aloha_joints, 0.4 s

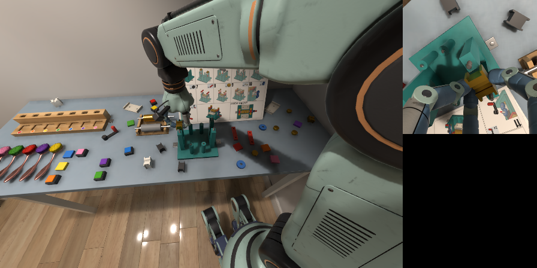R joints -22 1 96 -7 73 12, 404 137 139, -3 -4 -100, 98 21 -3, 15, tips 0 -7 146, 29 16 146, -5 4 147. Torso joints 72. Base. Camera 77 185 507, 57 -20 -80, -34 -94 0
[-0.388, 0.009, 1.681, -0.119, 1.278, 0.206, 0.10, 0.000, -0.007, 0.146, 0.029, 0.016, 0.146, -0.005, 0.004, 0.147, 0.072, 0.000, 0.000, 0.000]

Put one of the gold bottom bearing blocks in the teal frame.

[-0.386, 0.012, 1.693, -0.119, 1.263, 0.206, 0.00, 0.000, -0.002, 0.144, 0.022, 0.012, 0.144, 0.004, -0.002, 0.141, 0.072, 0.000, 0.000, 0.000]
